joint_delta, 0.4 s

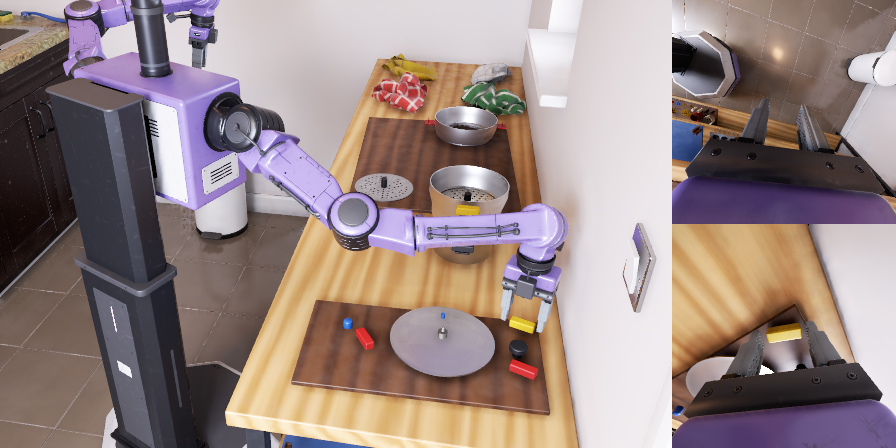R joints 153 117 59 52 14 119 -103, 187 -814 36, 0 1 -100, 7 -100 -1, 60. L joints 118 57 70 90 -35 -129 15, 519 363 232, -8 15 -98, 87 50 1, 40. Torso joints 735. Base. Camera -863 -1092 871, 70 48 -52, 57 -82 0

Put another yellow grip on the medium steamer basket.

R499500482490528472516500 L501499500499501499500500 B500500500
